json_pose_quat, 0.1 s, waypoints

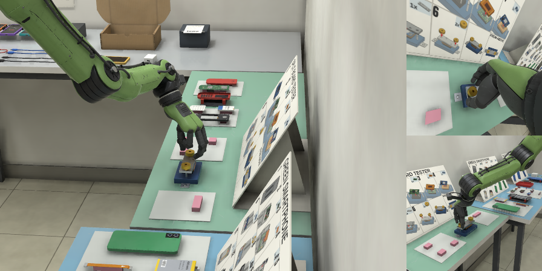R 371 -514 57, 3 4 -100, -52 -85 -5, 41, tips 15 19 124, 24 75 125, 6 75 125, -10 40 65. Base. Camera -1255 -899 869, 89 19 -42, 20 -98 -2
{"arm": {"position": [0.371, -0.514, 0.057], "rotation": [0.021, -0.962, 0.273, -0.009], "gripper": 0.041, "thumb": [0.015, 0.019, 0.124], "index": [0.024, 0.075, 0.125], "middle": [0.006, 0.075, 0.125], "ring": [-0.010, 0.040, 0.065]}, "base": [0.000, 0.000, 0.000]}

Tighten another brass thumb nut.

{"arm": {"position": [0.371, -0.514, 0.056], "rotation": [0.024, -0.994, 0.110, -0.002], "gripper": 0.042, "thumb": [0.015, 0.018, 0.124], "index": [0.025, 0.076, 0.125], "ring": [-0.010, 0.040, 0.066]}}
